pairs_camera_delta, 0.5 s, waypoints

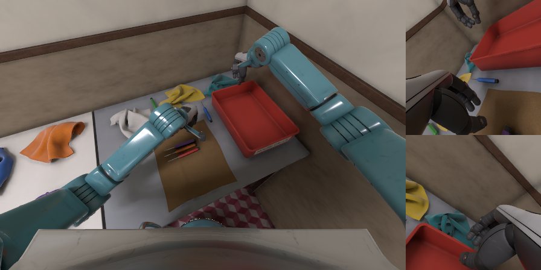R 139 -225 622, -1 47 88, -17 -87 46, 23, tips 15 28 124, 21 66 126, 4 66 125. L -43 -35 597, 3 45 89, -22 88 -43, 20, tips 15 -29 124, 21 -65 125, 4 -64 126. Base. Head 0 57. Camera 555, 0 -54 -84

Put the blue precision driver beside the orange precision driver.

R: position x=+0 y=+0 z=+0 grip=+1 thumb thumb_x=+0 thumb_y=+1 thumb_z=+0 index index_x=+0 index_y=+0 index_z=+0 middle middle_x=+0 middle_y=-1 middle_z=+0 | L: position x=+29 y=-50 z=+36 rotation rx=+3.3 ry=+19.3 rz=+27.0 grip=-1 thumb thumb_x=+0 thumb_y=+0 thumb_z=+0 index index_x=+0 index_y=+0 index_z=+0 middle middle_x=+0 middle_y=+0 middle_z=+0 | base forward=+0 left=+0 turn_left=+0.0
